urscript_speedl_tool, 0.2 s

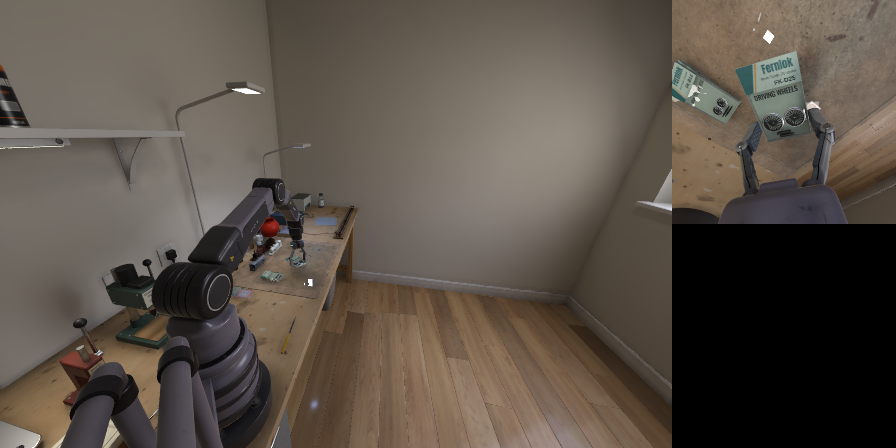R -173 539 896, 0 100 0, 75 1 67, 60. Camera 605, 0 37 93, 100 0 0

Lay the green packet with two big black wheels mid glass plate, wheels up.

speedl(in_tool([0.102, 0.123, 0.060, 0.01, 0.00, 0.47]), a=5)
rq_move(97)
